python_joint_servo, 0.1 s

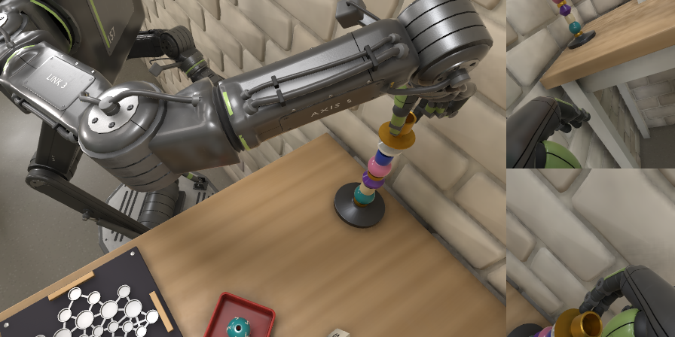R joints 103 38 -84 56 110 -77 -32, 619 -237 1166, -1 -1 -100, 62 78 -1, 23, tips 14 27 124, 24 65 125, 7 66 125, -10 40 62, -21 39 56. L joints -25 3 -31 137 -1 -60 1, 288 -7 862, 16 -28 -95, -87 41 -27, 96, tips 15 12 123, 21 -106 124, 4 -106 125, -13 -107 122, -28 -104 102. Torso joints 456. Base. Camera 435 -613 1553, -6 56 -83, 99 11 1
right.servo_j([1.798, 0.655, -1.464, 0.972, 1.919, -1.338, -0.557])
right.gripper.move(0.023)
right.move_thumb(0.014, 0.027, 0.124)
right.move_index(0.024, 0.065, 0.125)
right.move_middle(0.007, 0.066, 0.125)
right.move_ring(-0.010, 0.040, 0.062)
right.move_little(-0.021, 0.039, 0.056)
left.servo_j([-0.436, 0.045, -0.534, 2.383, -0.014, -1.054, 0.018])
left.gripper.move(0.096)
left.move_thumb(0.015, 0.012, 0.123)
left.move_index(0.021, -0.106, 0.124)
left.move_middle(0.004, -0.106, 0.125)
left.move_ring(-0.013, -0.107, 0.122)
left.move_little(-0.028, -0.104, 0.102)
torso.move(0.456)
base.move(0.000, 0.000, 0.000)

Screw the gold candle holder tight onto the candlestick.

right.servo_j([1.856, 0.732, -1.561, 1.220, 1.695, -1.199, 0.008])
right.gripper.move(0.008)
right.move_thumb(0.016, 0.038, 0.122)
right.move_index(0.023, 0.062, 0.124)
right.move_middle(0.006, 0.062, 0.123)
right.move_ring(-0.010, 0.040, 0.059)
right.move_little(-0.020, 0.040, 0.054)
left.servo_j([-0.433, 0.045, -0.533, 2.382, -0.012, -1.056, 0.018])
